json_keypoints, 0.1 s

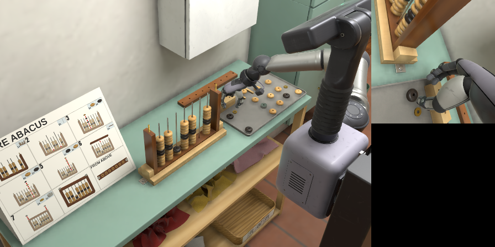R 517 -232 71, -1 0 -100, 79 61 0, 33, tips 12 16 104, 20 62 106, 5 62 105, -8 34 55. Base. Camera -266 753 1086, 54 -52 -66, -69 -72 0
{"arm": {"points": [517.9, -232.0, 190.5, 496.2, -247.7, 70.6, 538.1, -215.5, 70.4], "thumb": [12.1, 16.4, 104.4], "index": [19.9, 61.9, 105.6], "middle": [5.3, 62.0, 105.0], "ring": [-8.1, 33.8, 55.1]}, "base": [0.0, 0.0, 0.000]}

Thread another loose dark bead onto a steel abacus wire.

{"arm": {"points": [518.7, -237.4, 167.6, 498.4, -254.5, 47.7, 538.7, -220.6, 47.6], "thumb": [12.2, 15.9, 104.4], "middle": [5.3, 61.3, 105.0], "ring": [-8.0, 33.8, 55.2]}}
